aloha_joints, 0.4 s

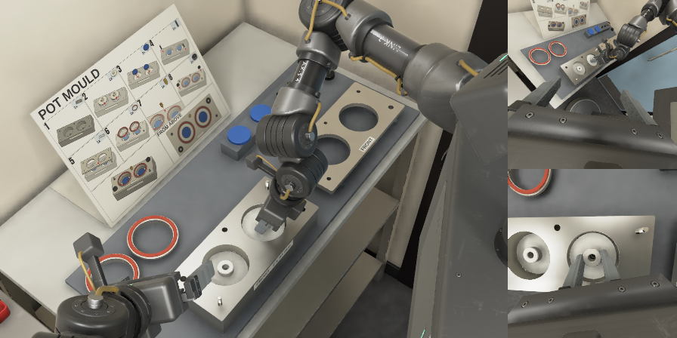R joints 79 48 -118 128 -62 -47 -7, 412 -313 894, 34 -5 -94, -16 -99 0, 31. L joints 89 36 -65 118 -62 16 -65, 459 36 1234, -4 -75 -66, -92 -24 32, 110. Torso joints 840. Base. Camera 223 426 2001, 17 -61 -78, -97 -26 -1
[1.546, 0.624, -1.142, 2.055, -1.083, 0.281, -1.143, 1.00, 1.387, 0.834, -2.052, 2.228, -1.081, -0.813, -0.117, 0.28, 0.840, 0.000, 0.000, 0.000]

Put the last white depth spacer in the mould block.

[1.546, 0.624, -1.142, 2.055, -1.083, 0.281, -1.143, 1.00, 1.355, 0.838, -2.048, 2.202, -1.044, -0.829, -0.163, 0.00, 0.840, 0.000, 0.000, 0.000]
